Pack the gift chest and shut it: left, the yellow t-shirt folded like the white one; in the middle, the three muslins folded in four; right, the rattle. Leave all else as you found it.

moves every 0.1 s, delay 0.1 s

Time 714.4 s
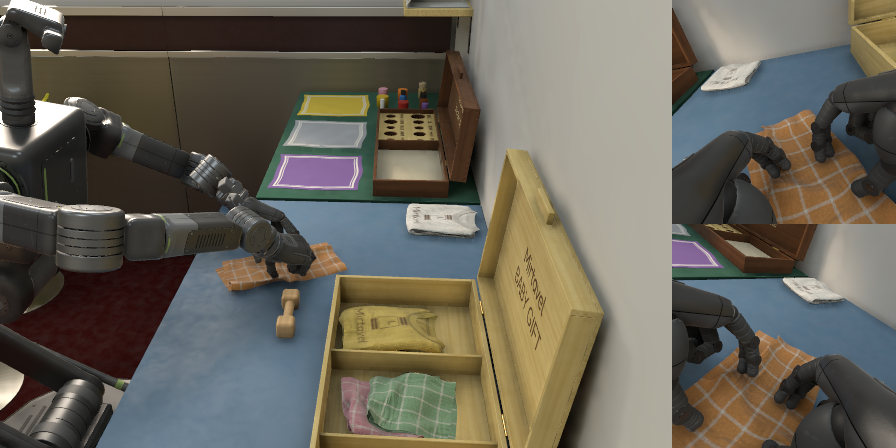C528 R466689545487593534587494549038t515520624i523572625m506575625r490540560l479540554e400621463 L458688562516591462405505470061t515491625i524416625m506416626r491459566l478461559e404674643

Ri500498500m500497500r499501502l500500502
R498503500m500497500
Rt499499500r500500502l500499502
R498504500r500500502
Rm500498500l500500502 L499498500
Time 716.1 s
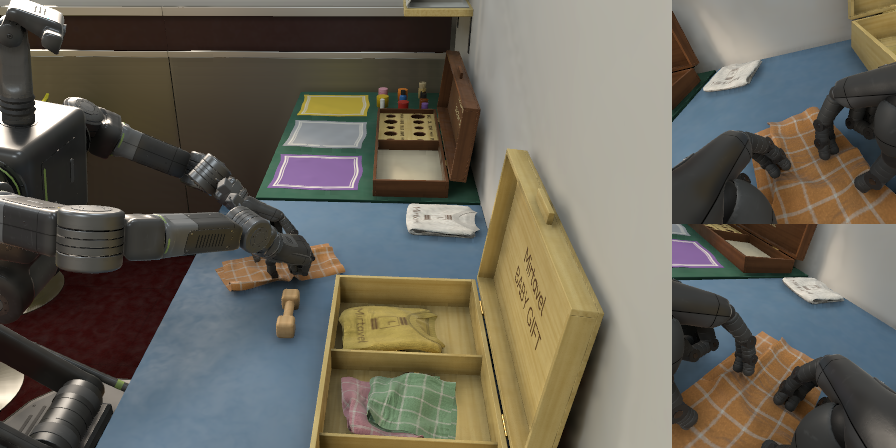C528 R466689545487593534587495549036t516520624i523570625m507572625r490541565l478540558e400622463 L457688563515593466405505471061t515491625i524416625m506416626r491459566l478461559e405673643

hold
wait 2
L499500501
L499501501
R497504500 L499502500
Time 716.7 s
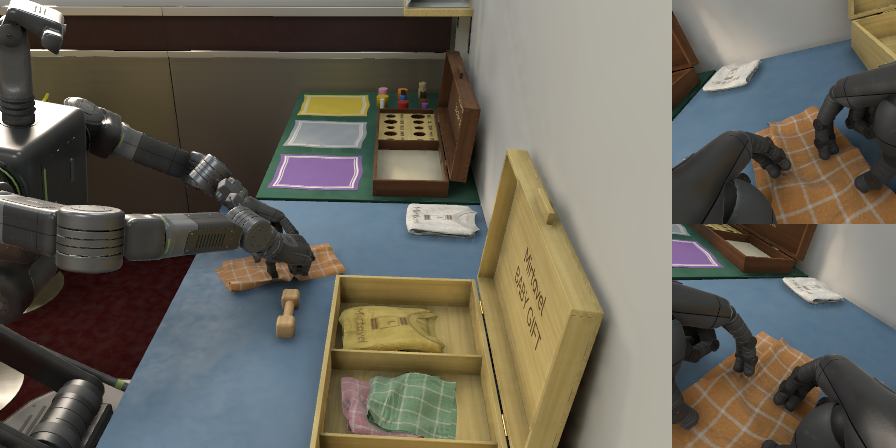C528 R466689545487593534587495549036t516520624i523570625m507572625r490541565l478540558e400622463 L458688563515593466405505471061t515491625i524416625m506416626r491459566l478461559e405673643

L499502500
L499503500
hold
hold
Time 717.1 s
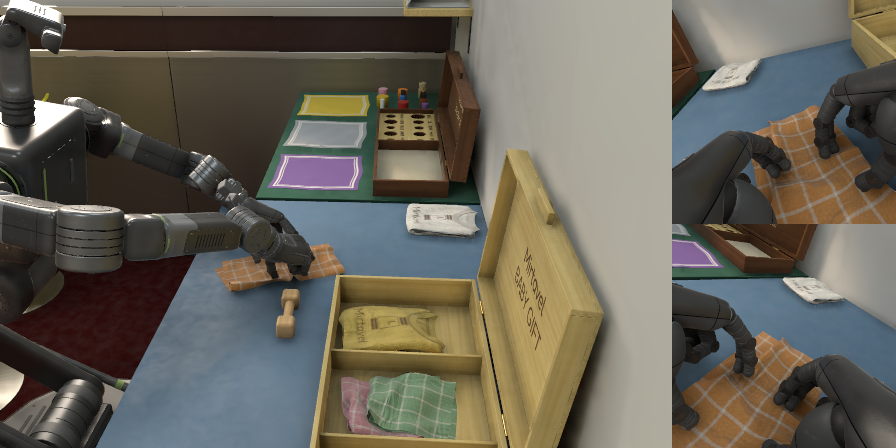C528 R466689545487593534587495549035t515521624i523570625m507572625r490541565l478540558e400622463 L457689563515593465405505471061t515491625i524416625m507416625r491459566l478461559e404674643

L500503500
Lt500500499
hold
L499503500t499499500
Rt500506499i500497499m500496499 Lt499494500i500505500m500505500
R498504499500499500500t501516496i499491498m499491498r500500498l501500499
Rt502527492i499486497m499486496r500500497l501500498 Li500505500
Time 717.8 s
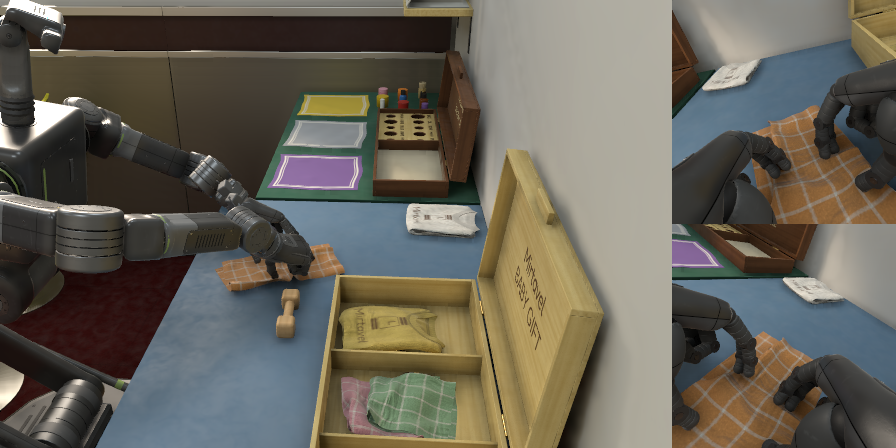C528 R465689545487593533587495549031t516523624i523568625m507569624r490541565l478540558e400622462 L458689563515593466405505471057t516490624i524418625m507418625r491459566l478461559e404674643

R499503499500500500500t502527491i499486497m499486496 L499503501500500499500t499495500i500505500m499505500
Rt502519493i499489497m499489497r500500497l501500498 Li500505500m499505500
R498502499500500500500t501512495i499491497m500490497l501501498 L498503501501500499500t499495500i500505500m499505500
R498503499500500499500t501512495i499489497m500490497r500500497l500500498 Li500505500m500505500
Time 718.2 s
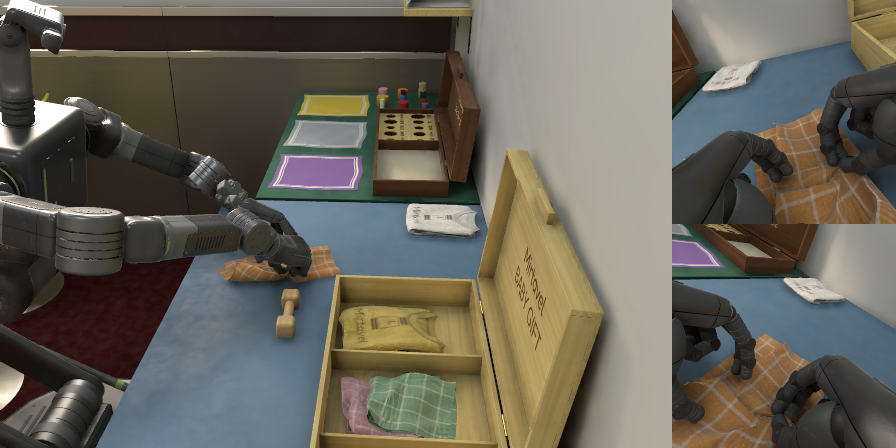C528 R466689545487593534586494550000t518545618i523558623m506559622r490540562l479540556e400622462 L458689563516592465405506471048t516486624i524424625m507423625r491459566l478461559e404674643

Rt500513495m500490497l500500498 L499503501501500499500t499496500i500505500m500505500
R499504499501500499500t500514494i498487496m499489497r500501497l500500498 Lt499496500i500505500m500505500
Rt500516493i497487495m499488496l500501498 L499503501501500498500t498496500i500505500m500505500
R498505499501500499500t500517492i497486495m499488495r500501498l500501498 Lt498496500i500505500m500505500
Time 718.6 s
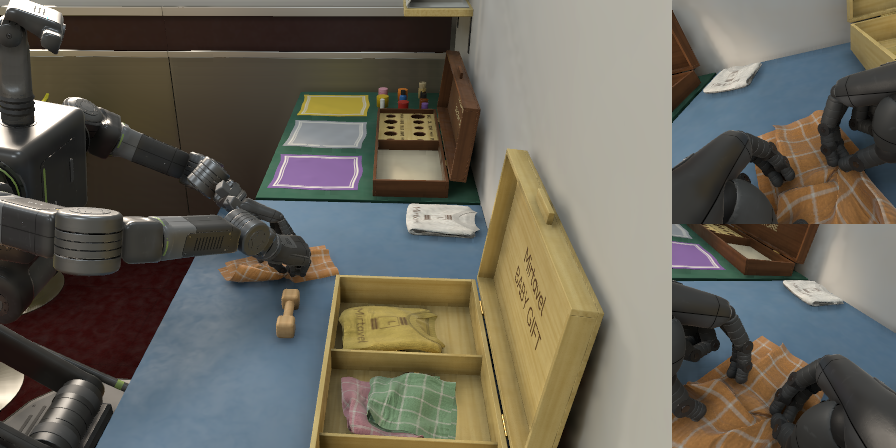C528 R466689545489593535586492550000t518545619i524556624m506556623r490541558l479540553e399623462 L457689563518592466405507471039t517483624i524430625m507428625r491459566l478461559e404674643

R498505499500500499500r500501499 L499503501501499498500t498496500i500505500m500505500
R498505498500500499500t501518492i497486495m500488495r500501499l500501499 L499504501502499498500t498496500i500505500m500505500
R498505498501501499500i497488495 L499504501502500497500t498496500i500505500m500505500
R498505498501501498500t500518492i497487495m499488495r499501499 L499503501502500497500t498496500i500505500m500505500
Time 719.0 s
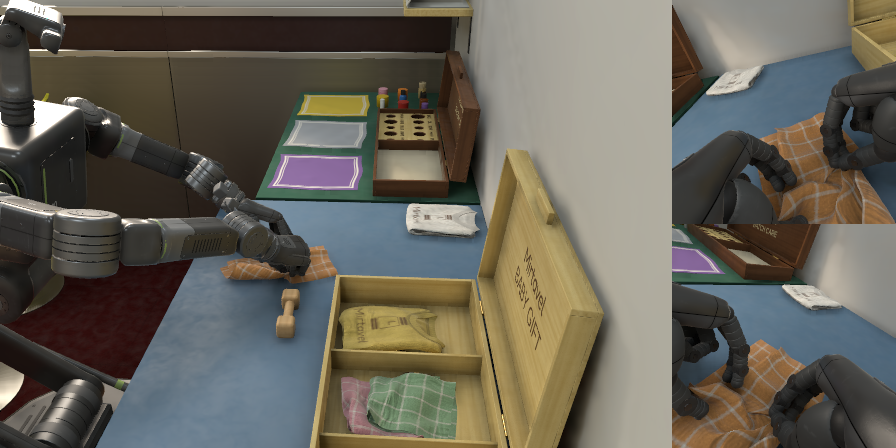C528 R466689545491593536586489550000t519546619i523553624m506554623r490542557l478541551e399623461 L457689563520592467405510471029t517479624i524437625m507434625r491459566l478461559e404674643

R498505499501500498500t500518491 L500503501501500497500t497496500i500505500m500505500
R498505499t500518491i497486494m499488494 L500503501501500497500t497496500i500505500m500505500
R498504499500500500500i497485493m501490495 Lt497496500i500505500m500505500
R498504499500500500500 Lt497496500i499506500m500505500
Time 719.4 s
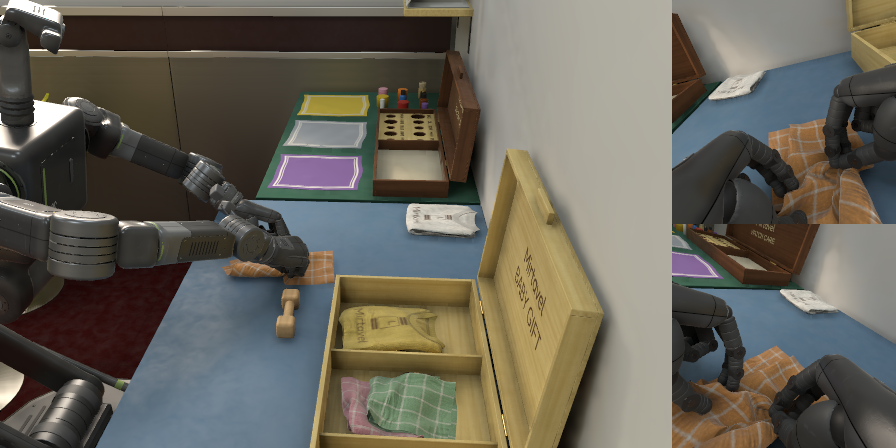C528 R466689545494592538586485549000t518549619i523554625m504549622r489543556l478542551e398623460 L457689563524591467405515471017t518474624i524444626m507442625r491459566l478461559e403675644

Rt500517491 Lt497496500i499506500m500505500
R498503500 Lt497496500i500506499m500505500
Lt498496500i500506498m499506500
Lt498495500m499506499
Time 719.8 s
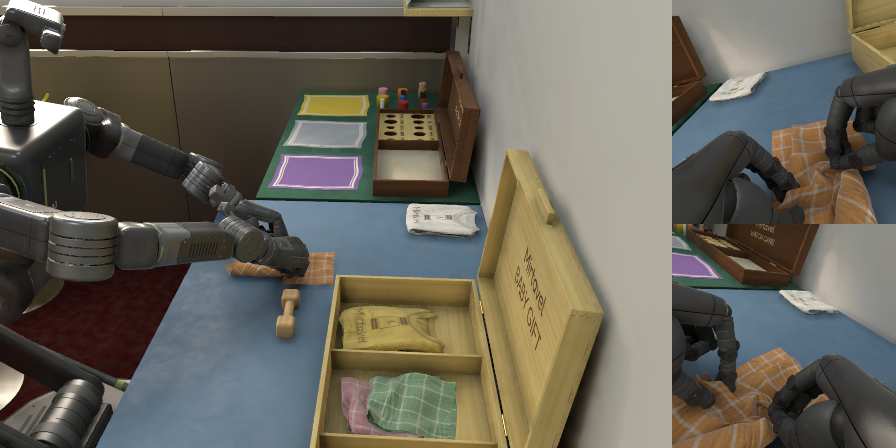C528 R466689544495592538586484549000t519548620i525554625m506549622r489543556l478542551e398623459 L458689563525591468406515471008t517470624i524449626m507446626r491459566l478461559e403675644

Lt499494500m499506499
Lt499493500
Lt499493499i498502500m500503499
Lt501481493i496509497m499509495r500500498l501500499
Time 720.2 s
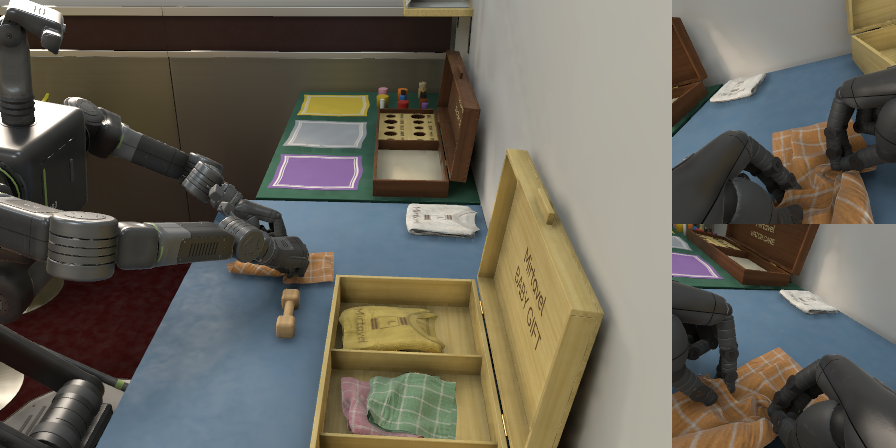C528 R466689544495592538586484549000t519548620i525554625m506549622r489543556l478542551e398623459 L458688563525591468406516471003t516468625i525450625m506450626r491459566l478461559e403675644

Lt503469487i495515493m498515491r499500497l501500497
Lt504466484i494518491m498517490
Li497519491r500500497l501500497
R498501500 L498501501r500500497
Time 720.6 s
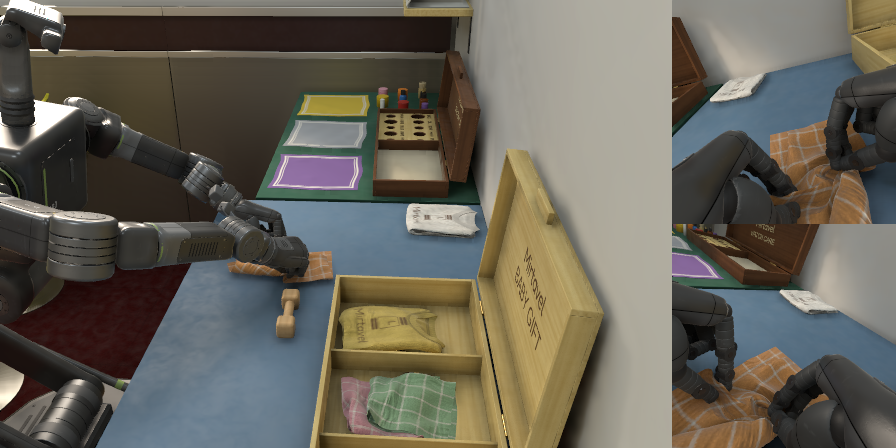C528 R466689544495592538586484549000t519548620i525554625m506549622r489543556l478542551e398623459 L458688563525591468406516471000t515465624i522450625m506451625r490460563l479461556e403675644

R499497500 L499498501i495517492l500499498
R499492500m499491495 L499492501r500500497l500500498
R499486500i495484493 L499486501l500500498
R498480501t499510496i496488496m501497499 L498480500t502475490i495513494m498513493r500499497l500499498
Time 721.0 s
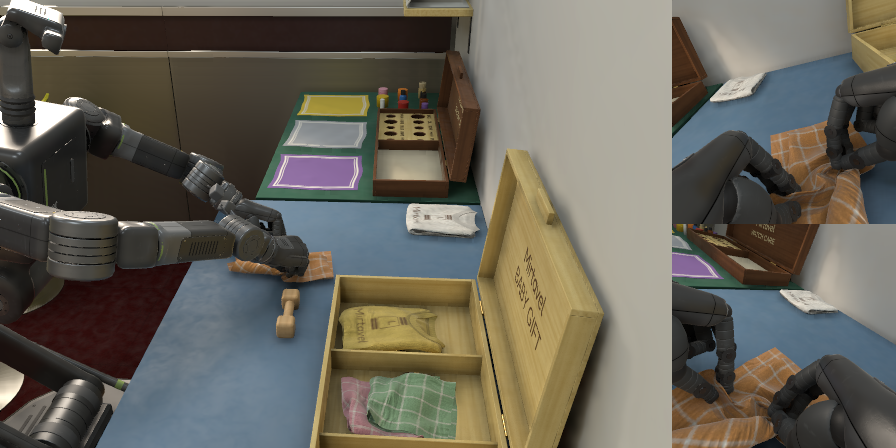C528 R466687544494592538586485549000t518550619i524554625m504546620r489543556l478542551e397621459 L458687563524592468405515471000t516465624i524451625m506451625r490460559l479460554e404674643

R498478501t499501500i499492497m502503502r500501499l500500499 L498478500t501483494i497509496m499509495l500499498
R499478500 L499477500t501484495m499508496
R500478500i499490497m501501501 L500478500t501483495i500510496r500499499l500499499
R499478501l501500501 L500478500e508488496
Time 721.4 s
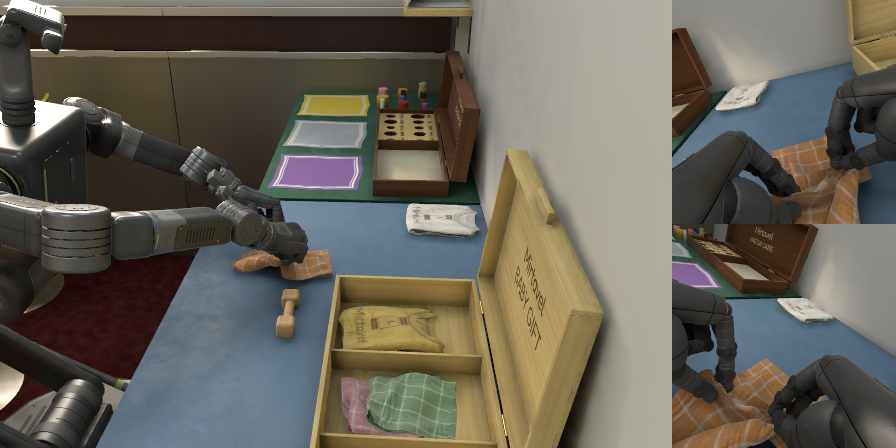C528 R465680544494592538586485549000t519550620i524556626m505547622r490543555l478542550e396619458 L457679563524592468406515471000t516465625i524451625m507451626r490459557l478459552e406671642

R499478501t498502500r500500501 L499479501r500499499e508487497
R499480500 L499481501m497509495r499499499
R499484500i497490496m500500499 L499484500
R499488501t497503499i497489496 L499488500
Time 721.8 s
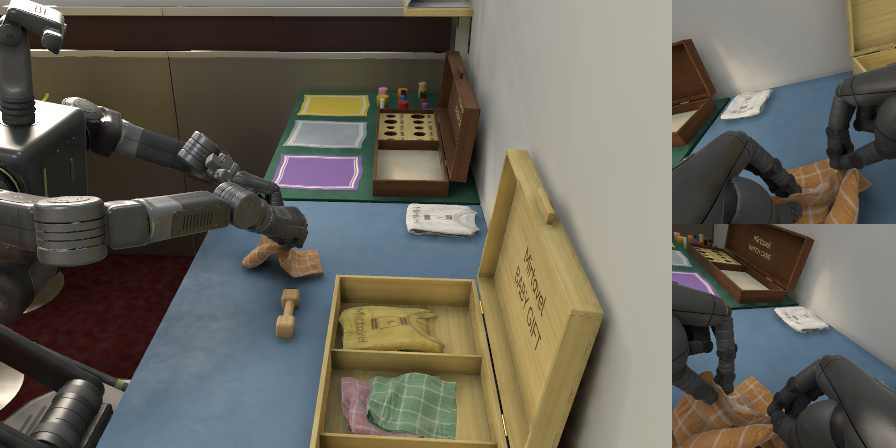C528 R466670544494592538586485549000t519549620i525555626m506547623r490543556l478542551e395614457 L457670563524592468405515471000t516465625i524450625m508451626r490458556l478458551e410666640

R499492501 L499492500r500499500
Rm500499500
R499498500
hold
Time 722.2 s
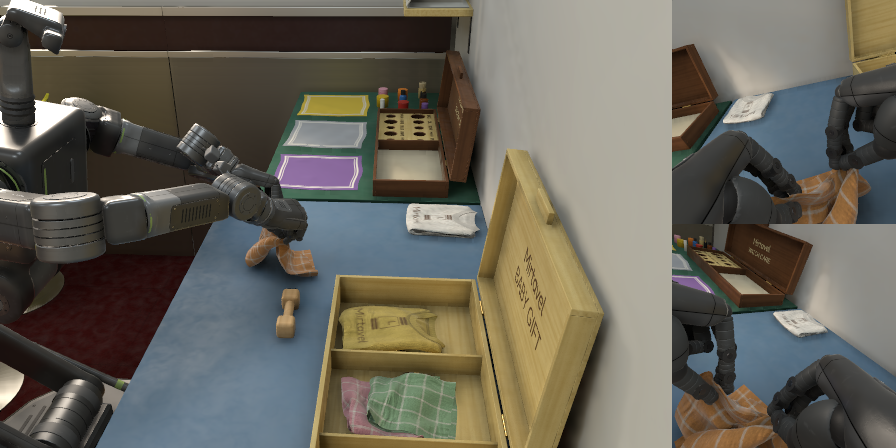C528 R466668544494592538586485549000t519549621i525555626m506546623r490543556l478542551e395614457 L457667563524592468405515471000t516465625i524451625m507451626r490457556l478458551e410665640

hold
hold
hold
hold
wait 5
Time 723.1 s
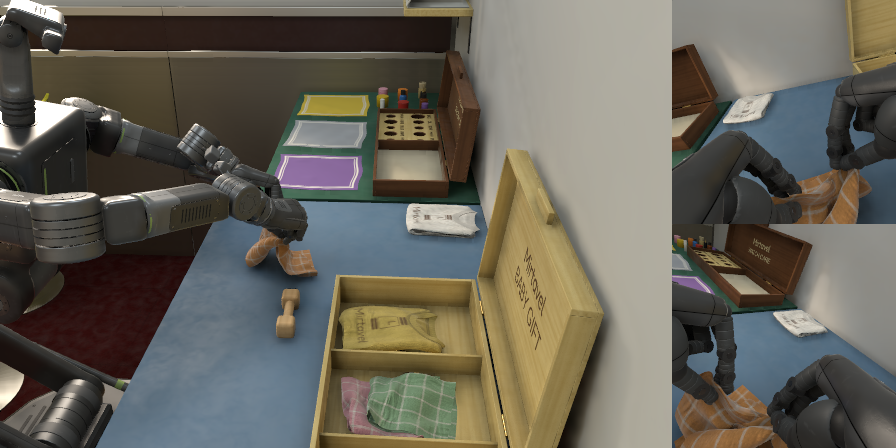C528 R466668544494592538586485549000t519549621i525555626m506546623r490543556l478542551e395614457 L457667563524592468405515471000t516465625i524451625m507451626r490457556l478458551e410665640

R498500500 L499500500
R498502500 L498501500
R497504500 L498504500
R495505499e499499499 L497506500
R494507498e499499499 L497508500
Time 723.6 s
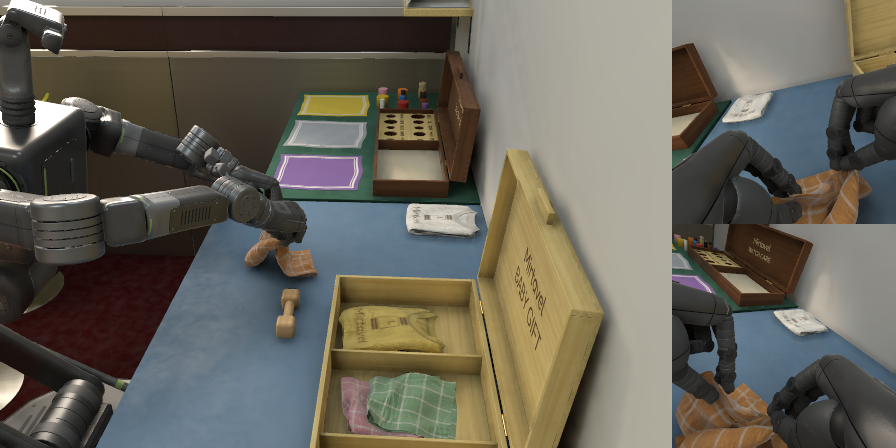C528 R465669544494592538586485549000t519549621i525555626m506546623r490543556l478542551e394614457 L457669563524592468405515471000t516465625i524451625m507451626r490457556l478458551e410666640

R494508498 L496508499
R494509498 L497509499
R494509498 L497509499
R495509499 L497509500
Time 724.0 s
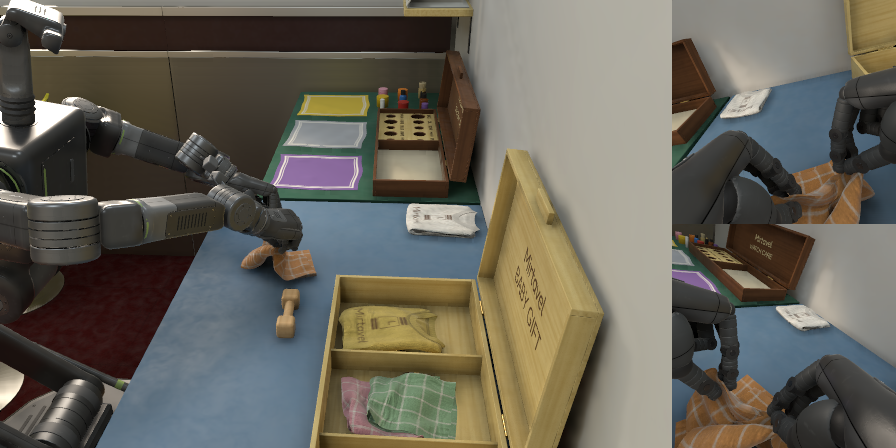C528 R463673543494592538586485549000t519549621i525555626m506546623r490543556l478542551e394614456 L456673562524592468405515471000t516465625i524451625m507451626r490457556l478458551e408668640

R495509499 L497509500
R494509499 L497509499
R494509499 L497510499
R494509498 L497510499
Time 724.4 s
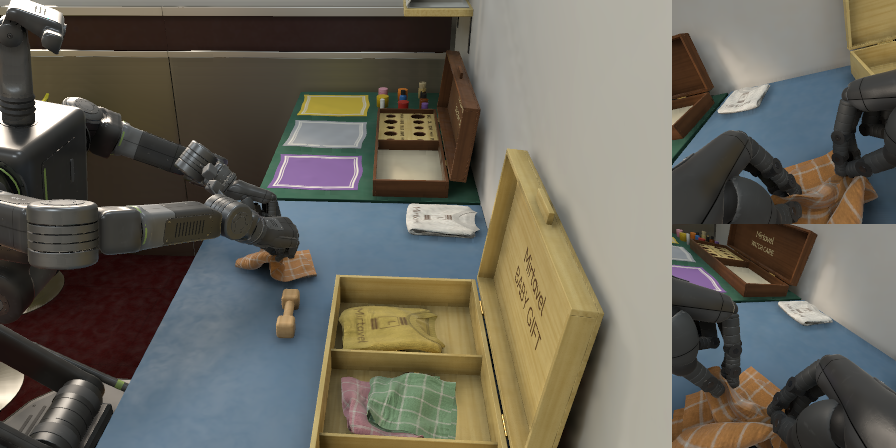C528 R461677542494592538586485549000t519549621i525555626m506546623r490543556l478542551e393615455 L455677562524592468405515471000t516465625i524451625m507451626r490457556l478458551e407670641

R495508498 L497509500
R496508499 L497507500
R496507499 L498506500
R496505500 L499505500
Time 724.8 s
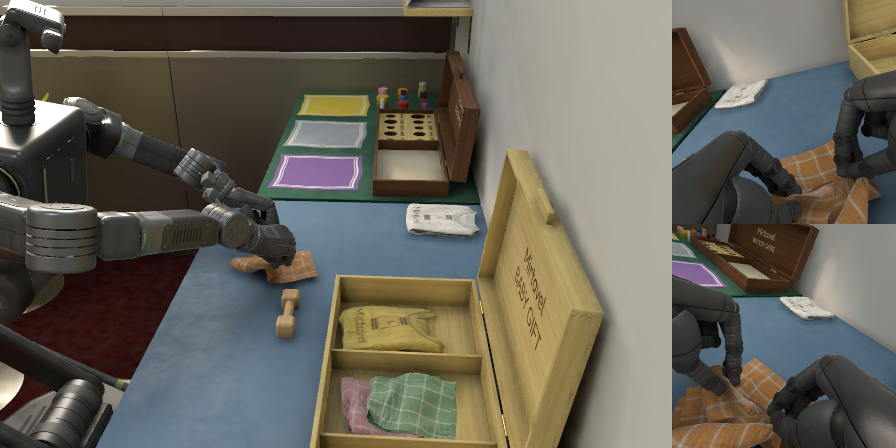C528 R459681542494592538586485549000t519549621i525555626m506546623r490543556l478542551e393617454 L454681562524592468405515471000t516465625i524451625m507451626r490457556l478458551e405673641

R497503500 L499503500
Le501498502
hold
L499499501
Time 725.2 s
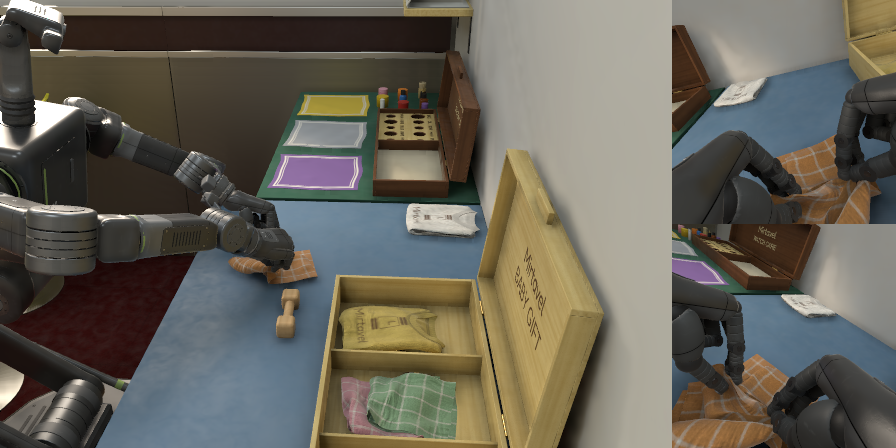C528 R459683541494592538586485549000t519549621i525555626m506546623r490543556l478542551e393617454 L454682562524592468405515471000t516465625i524451625m507451626r490457556l478458551e405673642

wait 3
Rt497501500i497492497m500502500r500499500 Lt500486495i498506497m499506496r500500501
R499500500t497487503i500505500m501514502r500499502l500500502 L499500500t500499498i501493501m500492499r500501502l501502502
R499501500t497475504i501516500m501526503r500499505l501497505 L499501500t499514499i502478501m500475501r500501505l500501504
R499501500t496468504i500517500m501530503r500498506l501497507 L499502500t499520500i500475500m500474500r500502505l500501505
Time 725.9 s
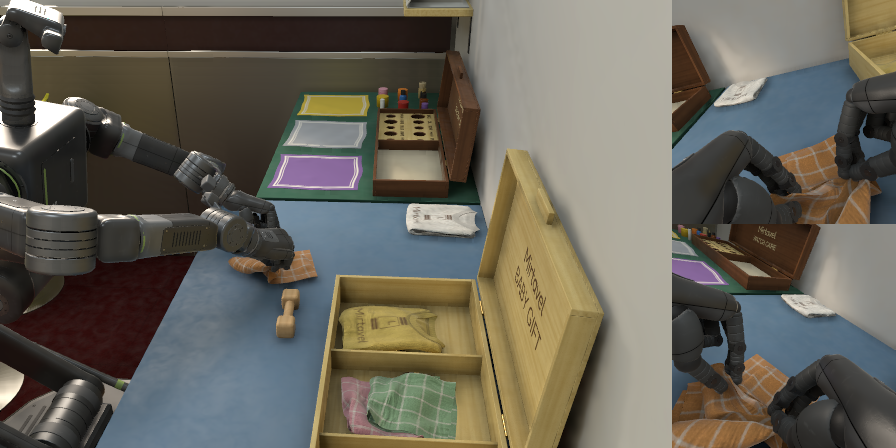C528 R459683541494592538586485549000t519545622i525558626m506552623r490542558l478542552e393617454 L454683562524592468405515471004t516465624i525446626m507446625r490458558l478460552e405673642

R500501499t497477501i499515499m500519501r500499504 L499502501m499481499l500501504
R500501499i498509499r500500502l500500504 L499501501i498490499r500500502l500500502
R499501499m500502500r500500502l500500502 L499501500r500500502l501500502
R499501500t500499500r500500502 L499501500r500500502
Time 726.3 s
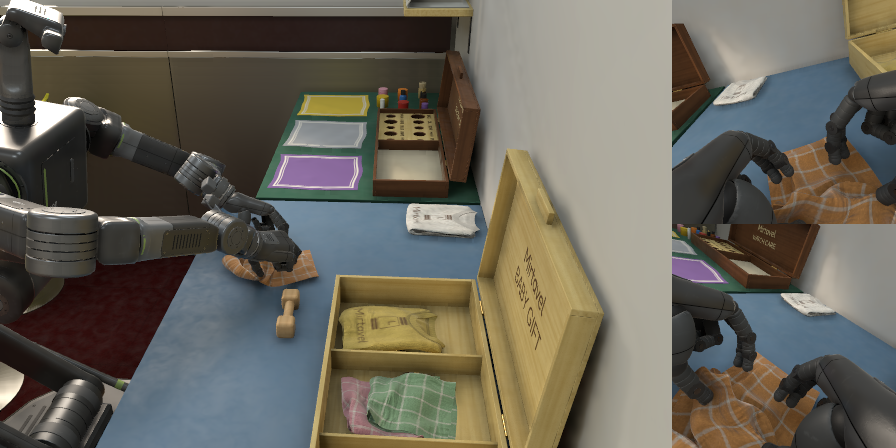C528 R459684541494592538586485549046t515516624i524576625m506578625r490541563l478539559e393618454 L454684562524592468405515471046t515484624i524423625m506422625r490459562l478460557e405673642

Lr500500502l501500502
R500500500r500499501 Lr500500502
R499499499r500499501
R499499499 Lr500501501l500501501
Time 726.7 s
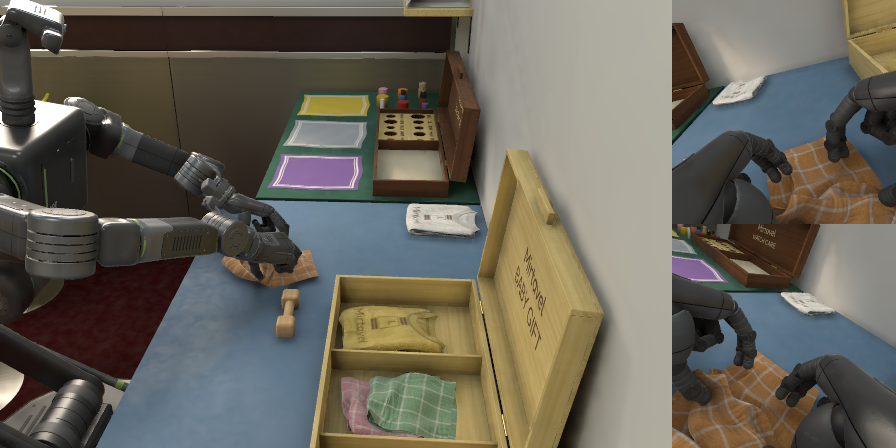C528 R459684541494592538586485549047t515516624i523578625m506578625r490541565l478539560e393618454 L454684562524592468405515471048t515485624i523422625m506422625r490459565l479460559e405674642

Rr500500501 Lr500501501
R500499500
hold
hold
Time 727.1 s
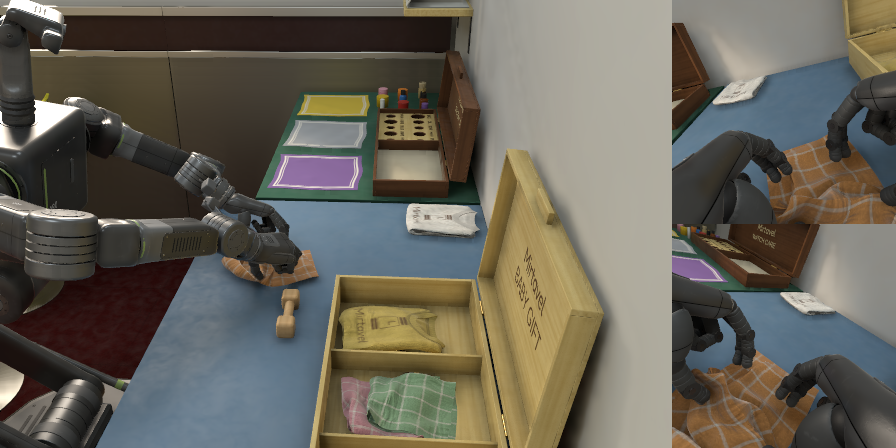C528 R459684540494592538586485549047t515516624i523578625m506578625r490540566l478539560e393619453 L454684562524592468405515471048t515485624i523422625m506422625r490460566l478461560e405674642

hold
R499495500 L499496500
R499491500 L499492500
R499485500e498491500 L499486501
R499482499e498490500 L499481502
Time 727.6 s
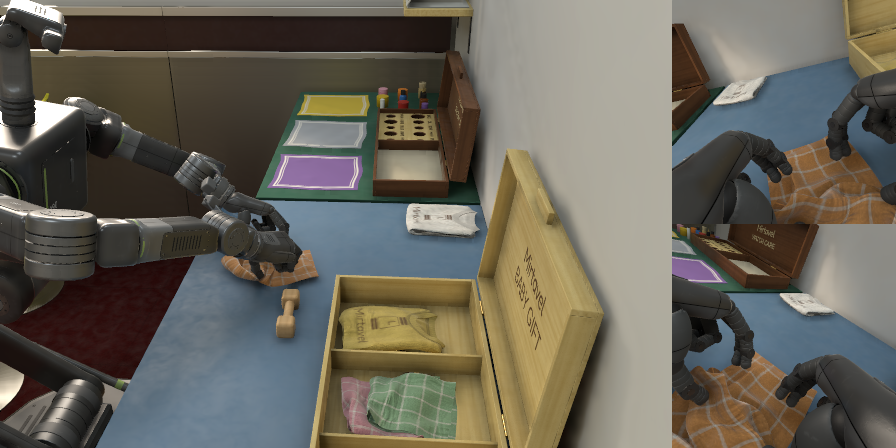C528 R459682540494592538586485549047t515516624i523578625m506578625r490540566l478539560e392617453 L454682562524592468405515471048t515485624i523422625m506422625r490460566l478461560e405672642

R499477499e496493497 L499478502
R499476498e496494497 L497477503
R500474495500502500500 L496474504
R499475493500503500500 L492476505
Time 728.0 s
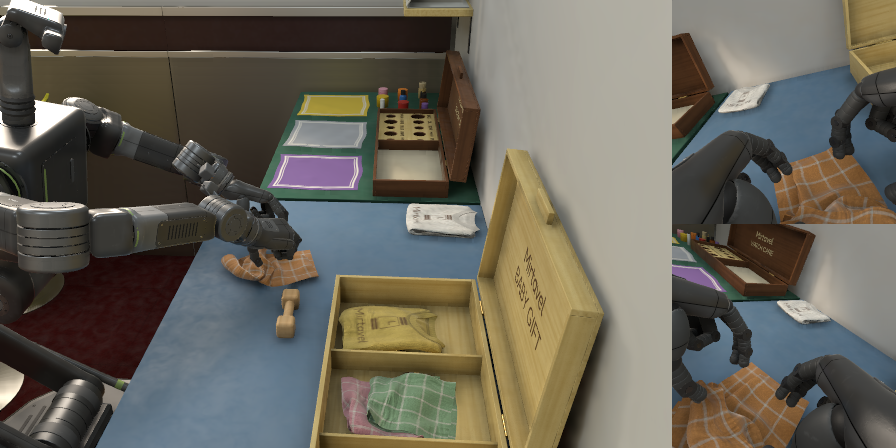C528 R460673539494592538586485549047t515516624i523578625m506578625r490540566l478539560e390613452 L454673563524592468405515471048t515485624i523422625m506422625r490460566l478461560e408668641

R499477490500505500500 L489477506
R499478488500506500500 L486478507
R498481487500507500500 L485480508
R498484488500507500500 L486484507e504491502
